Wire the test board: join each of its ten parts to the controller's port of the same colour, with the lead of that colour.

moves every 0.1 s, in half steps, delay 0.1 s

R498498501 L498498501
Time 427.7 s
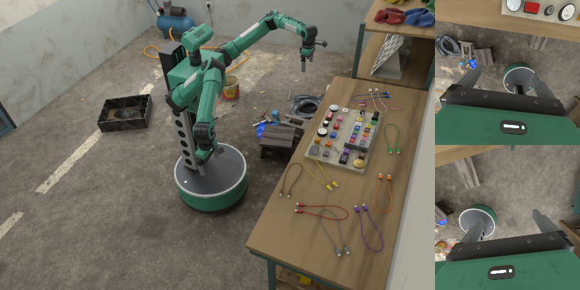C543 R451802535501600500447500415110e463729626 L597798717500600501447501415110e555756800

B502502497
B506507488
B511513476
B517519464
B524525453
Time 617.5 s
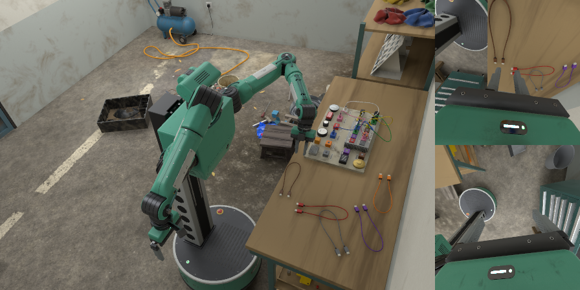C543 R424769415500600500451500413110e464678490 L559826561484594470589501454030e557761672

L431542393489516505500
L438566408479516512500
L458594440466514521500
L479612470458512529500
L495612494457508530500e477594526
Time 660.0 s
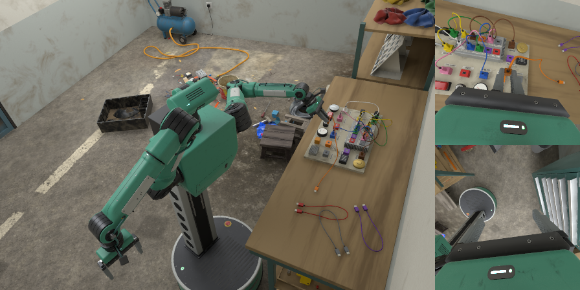C543 R386769399500600500431500428110e445678462 L607824619561571466451500413015e487794671

L497602504e511430519
L496588502e528424518
L496570500e529448510
L496550500e521480503
L496524500e509498500
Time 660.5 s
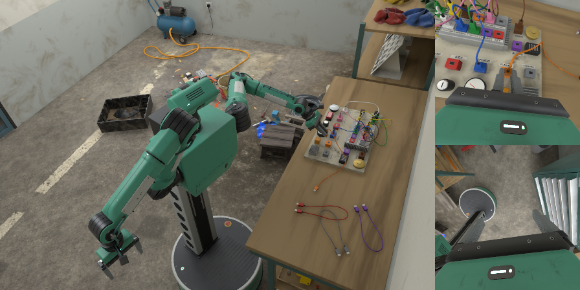C543 R386769399500600500431500428110e445678462 L607849620561571466451501413015e491782673

L497504499e503498501
hold
L497496499
hold
hold
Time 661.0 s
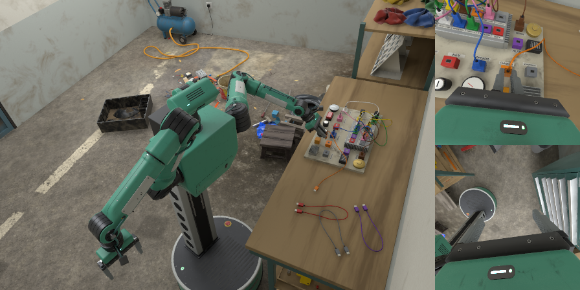C543 R386769399500600500431500428110e444678462 L607851620561571466451500413015e492782673

L500498500
hold
hold
hold
L497514499
L501528497
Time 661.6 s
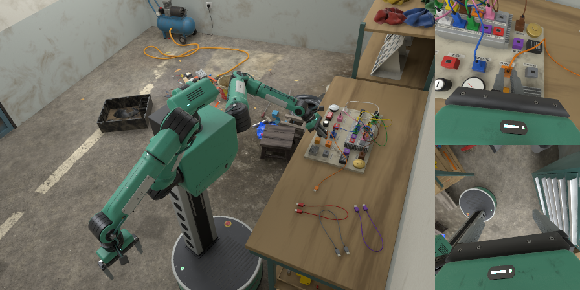C543 R386769399500600500431500428110e445678462 L607851620561571466451500413015e492782673

L510522493
L515506490
L514498491
L507498492
hold
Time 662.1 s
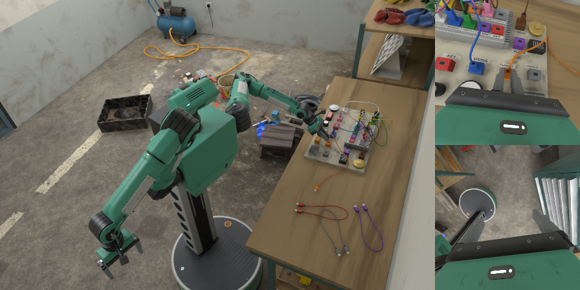C543 R387769399500600500431500428110e445678462 L610855618561571466451500413015e497783673

L497500499
L498506501e499510498
L498512501
L498510501
hold
